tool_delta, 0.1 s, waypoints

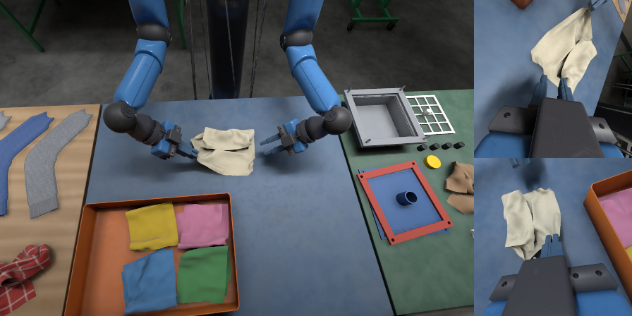R -104 615 268, 67 73 -9, -9 -3 -100, 2. L 134 624 302, -68 73 -1, -43 -38 82, 25. Base. Camera 704, 5 92 39, 100 -6 0

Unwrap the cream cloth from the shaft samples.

R494512503500499513498 L491502500500500511505 B500500500
